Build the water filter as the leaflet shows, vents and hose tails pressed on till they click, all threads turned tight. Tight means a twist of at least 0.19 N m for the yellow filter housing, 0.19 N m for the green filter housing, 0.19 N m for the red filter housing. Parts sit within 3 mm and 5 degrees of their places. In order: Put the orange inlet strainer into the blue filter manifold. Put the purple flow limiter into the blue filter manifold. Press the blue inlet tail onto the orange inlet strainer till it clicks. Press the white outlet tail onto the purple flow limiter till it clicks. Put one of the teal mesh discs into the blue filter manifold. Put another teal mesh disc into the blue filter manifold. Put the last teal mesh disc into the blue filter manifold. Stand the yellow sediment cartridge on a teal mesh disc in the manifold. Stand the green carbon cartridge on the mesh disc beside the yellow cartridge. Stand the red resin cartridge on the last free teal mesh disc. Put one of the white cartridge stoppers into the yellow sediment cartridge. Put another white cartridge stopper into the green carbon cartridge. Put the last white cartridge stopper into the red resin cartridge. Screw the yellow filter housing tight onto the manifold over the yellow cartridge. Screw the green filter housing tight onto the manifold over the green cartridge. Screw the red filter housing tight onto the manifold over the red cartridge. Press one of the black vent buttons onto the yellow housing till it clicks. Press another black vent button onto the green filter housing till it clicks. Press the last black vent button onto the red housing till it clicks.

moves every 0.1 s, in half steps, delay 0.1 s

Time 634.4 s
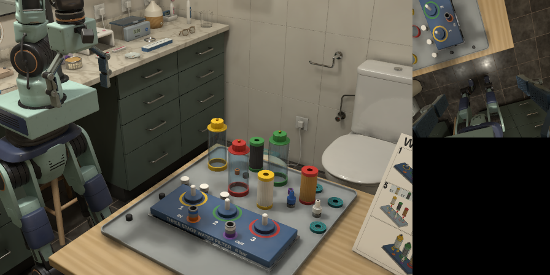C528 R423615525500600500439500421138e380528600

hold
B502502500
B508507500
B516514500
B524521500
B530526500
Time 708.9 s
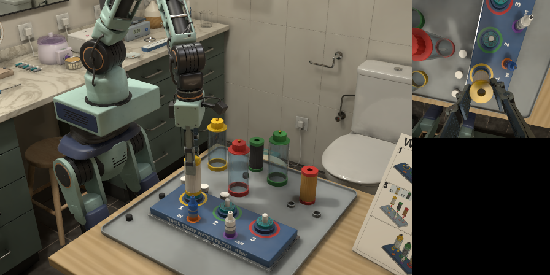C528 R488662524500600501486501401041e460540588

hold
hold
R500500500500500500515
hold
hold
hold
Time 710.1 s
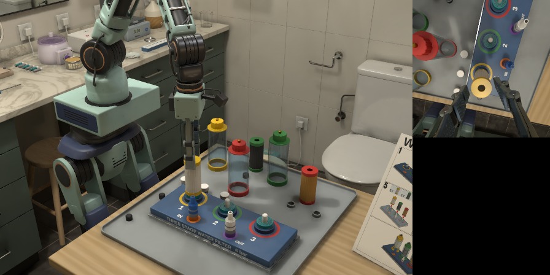C528 R488655524500600500486500401057e458538591

R544442546
R564472566
R573494577
R575500578
R575502578
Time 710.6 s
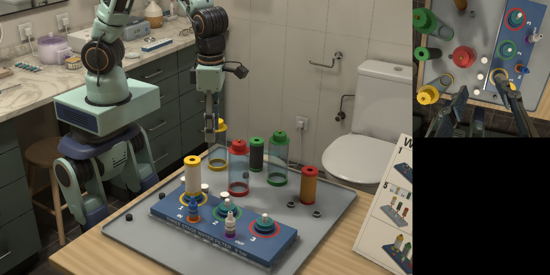C528 R503645540500600500486500401060e453534600

R575504578e525508529
R576508577e529510530
R575514578e532514528
R573526577
R568536571
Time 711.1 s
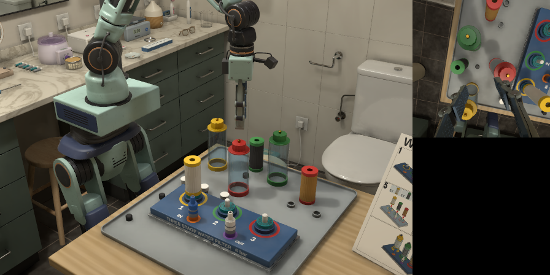C528 R523647561499600500486500401060e460536607

R555548558
R539554540
R521548522
R510536510501500499500
R501522501
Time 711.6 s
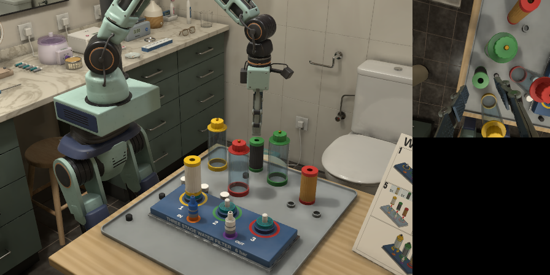C528 R534660573499600500486500401060e470542612

R500512500
R500504500
hold
hold
R500520500
R500538500
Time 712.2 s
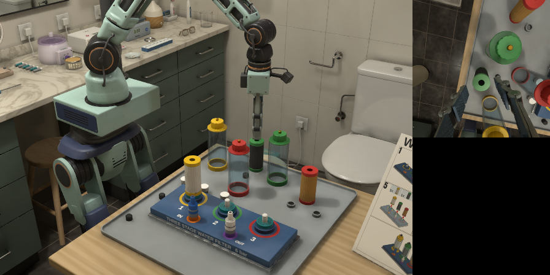C528 R534662573500600500486500401060e472544611

R500546500
R500542500
R499534501
R500524500
R499514499
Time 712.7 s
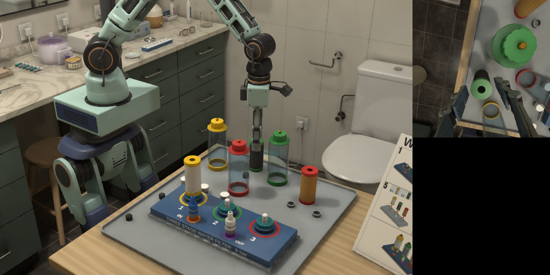C528 R534673573500600501486501401060e477548610

R501508499
hold
R500500500
R500498500500500500478
Re503502509
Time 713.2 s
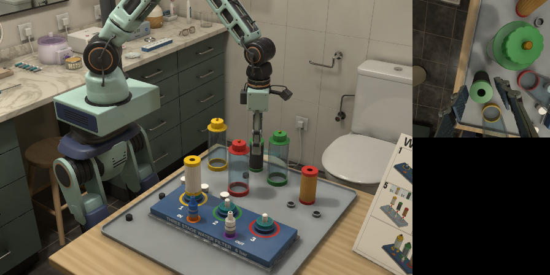C528 R534675573500600501486500401060e478548609

R500500500
hold
hold
hold
hold
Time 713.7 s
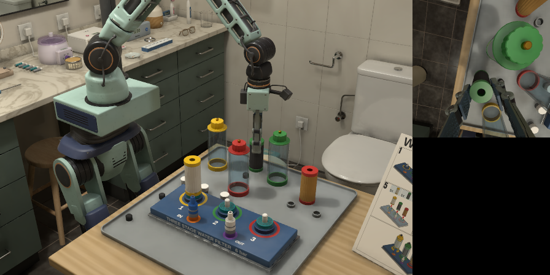C528 R534675573500600501486501401043e478548610

hold
R500480500
R500456500
R499430499
R497414494
R496406487
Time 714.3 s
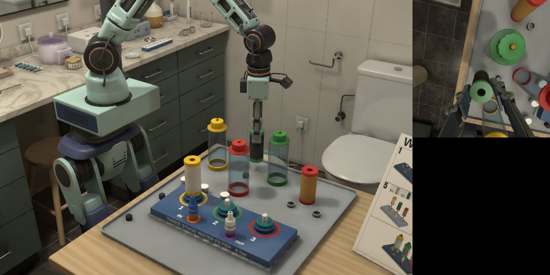C528 R534661573500600500486500401043e471543611

R492402480
R488406470
R485410459
R480420444
R475432433
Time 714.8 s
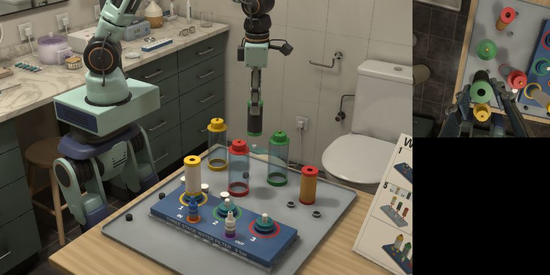C528 R531638565500600500486500401043e462537609

R469450422e495498480
R468466414
R468482409
R464494404
R464506404
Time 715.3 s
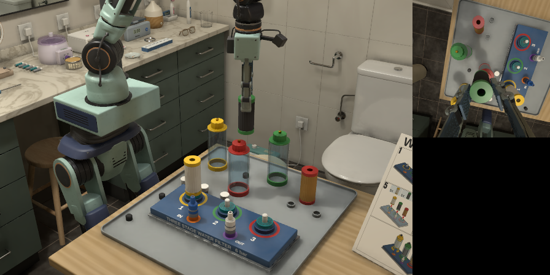C528 R523628542500600501486501401043e461537602

R465514406
R465526409
R467536410
R471550420
R476562432e526532458
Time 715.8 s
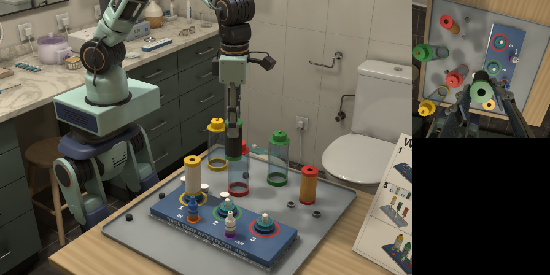C528 R513634517500600501486501401043e466543589

R483570453
R489566471
R495552486
R499538496
R500522500
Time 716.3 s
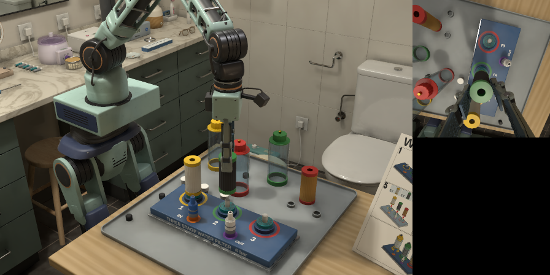C528 R510651508500600501486501401043e471550580

R499510501
hold
hold
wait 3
R501502499
R501508499
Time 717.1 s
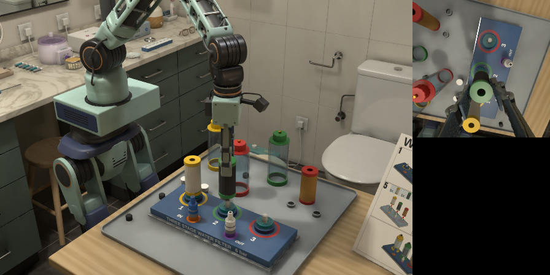C528 R510653508500600501486501401043e472551580

R500514500
R500516500
R500514500
R500514500
R500516500
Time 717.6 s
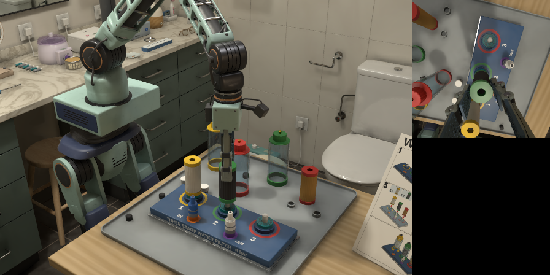C528 R510657508500600501486501401043e473552578

R500518500
R500518500
R499516501
R500510500
R500506500
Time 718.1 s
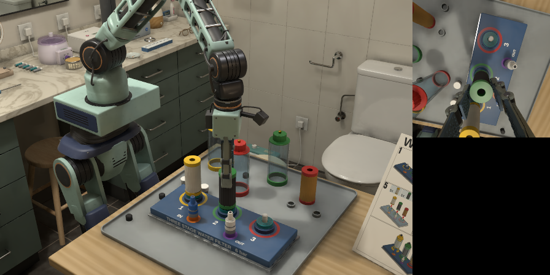C528 R510661508500600501486501401043e474553578

hold
hold
hold
R500500500500500500514
hold
hold
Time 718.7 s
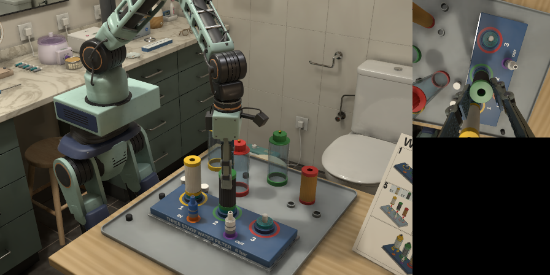C528 R510662508500600501486501401045e474554578

hold
hold
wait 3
R500476500
R501450501500498500500
R514428506500492500500e490484518
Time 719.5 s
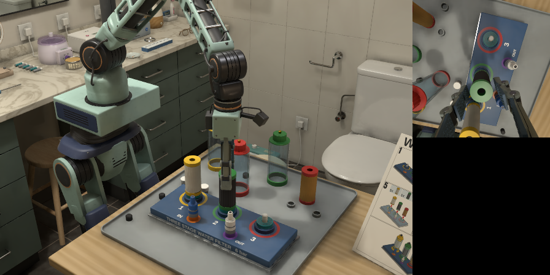C528 R510660508500600501486501401057e473553578

R532424513500486500503
R563442525500474500500
R584470533500462500500
R601498539501456501500
R601516539501456501500
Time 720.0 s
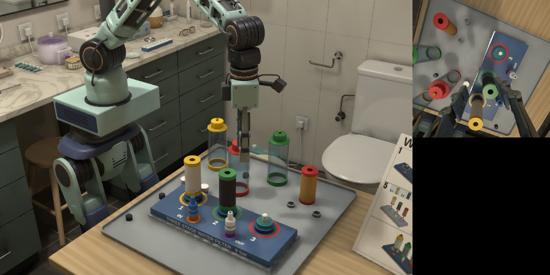C528 R522644513500600501506501400060e473551582

R598528539500456500500
R597534538500456497500
R595540536500456497500
R593542536499458499500e548562498
R583542534499464499500
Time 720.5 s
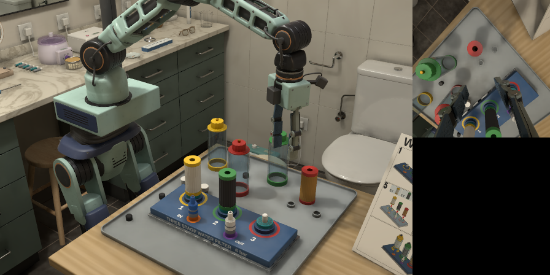C528 R549651523499600501546501411060e485564580

R569538528500470497500
R548532518501478499500
R530528508500486500500
R515518505
R506508503500498497500
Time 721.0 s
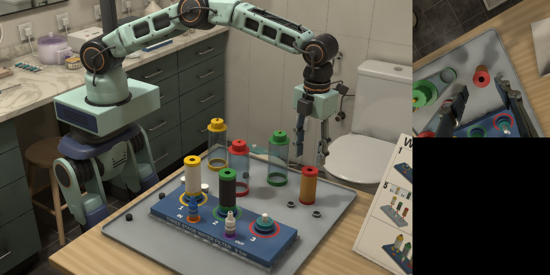C528 R565661530498600501567502425060e494579578

R501502501
hold
hold
R499520499
R499538499
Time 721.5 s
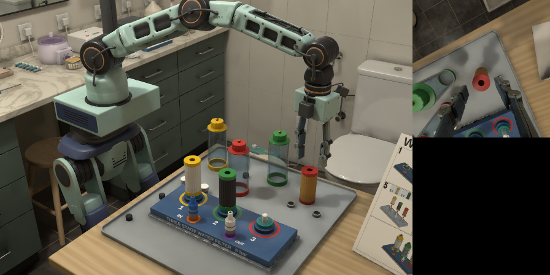C528 R565663530500600501567501426060e494579578

R500546500
R500540500
R499534501
R500526500
R500516500
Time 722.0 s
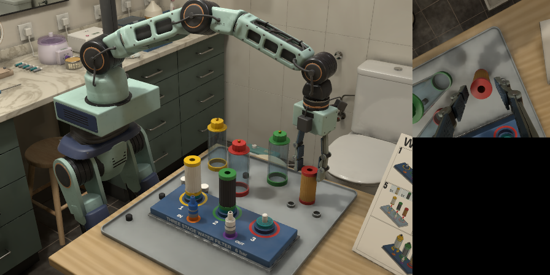C528 R565673530500600501567501426060e495582578

R500506500
R500502500
R500500500500500500478
hold
hold
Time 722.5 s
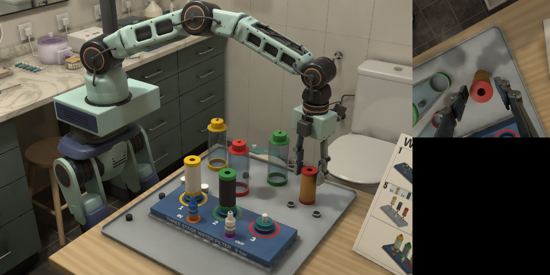C528 R565675530500600501567501426057e495583578

hold
hold
hold
hold
hold
R499480499
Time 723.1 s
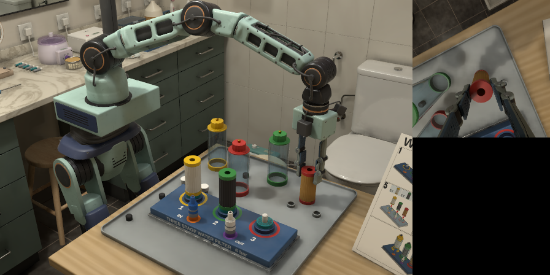C528 R565675530500600501567501426043e495583578

R496458493
R478448474
R457452452
R445454437
R439458431
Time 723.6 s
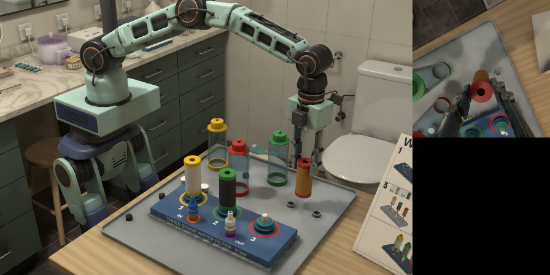C528 R558663521500600501567501426043e490576574

R438464429e475482474
R437468428
R436472431
R437472428
R443476435
